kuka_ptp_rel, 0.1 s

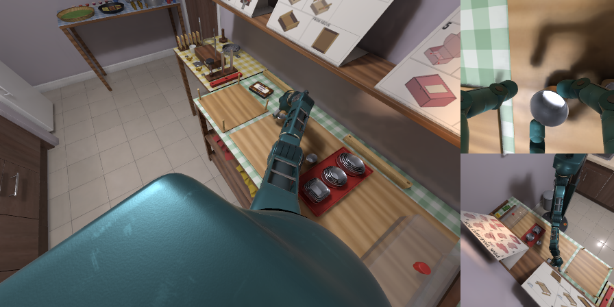R joints -23 55 43 32 -46 143, 693 334 51, 22 26 -94, -61 -71 -34, 50, tips 0 -33 152, 29 17 152, -29 17 152. Torso joints 532. Base. Head 49 59. Camera 75 51 651, 34 39 -85, 75 -66 0

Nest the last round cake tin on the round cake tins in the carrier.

PTP_REL {A1 0.01, A2 -0.05, A3 0.13, A4 -0.03, A5 -0.06, A6 0.05}
GRIP(41.1)
SET_thumb({thumb_x 0.0, thumb_y 1.7, thumb_z -1.2})
SET_index({index_x -2.8, index_y -1.3, index_z -1.3})
SET_middle({middle_x 2.8, middle_y -1.8, middle_z -1.3})
